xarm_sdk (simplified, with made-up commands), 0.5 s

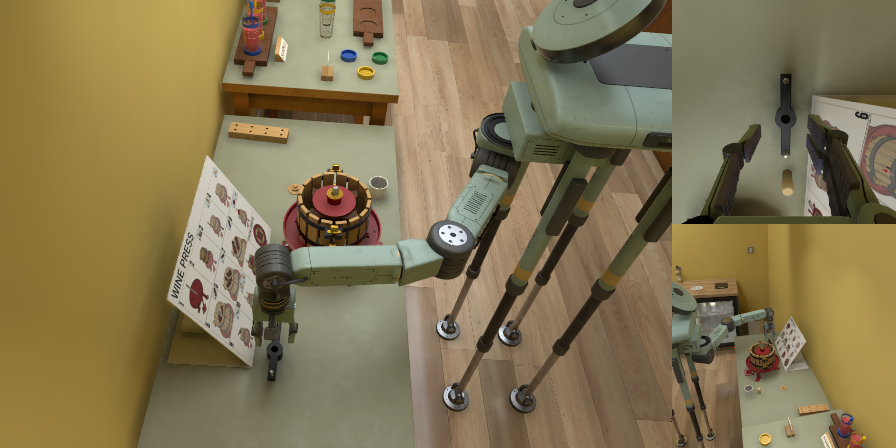R 735 421 95, 0 0 -100, 100 0 0, 58. Base. Camera 648 1053 1180, -2 -67 -74, -100 -4 6
arm.set_servo_cartesian([735.4, 421.2, 94.7, -179.9, 0.0, 90.2])
arm.set_gripper_position(410)
base.move(0.0, 0.0, 0.0)

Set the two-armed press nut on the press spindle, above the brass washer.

arm.set_servo_cartesian([738.2, 418.5, 88.6, -179.9, 0.0, 90.8])
base.move(-0.1, 0.1, 0.0)
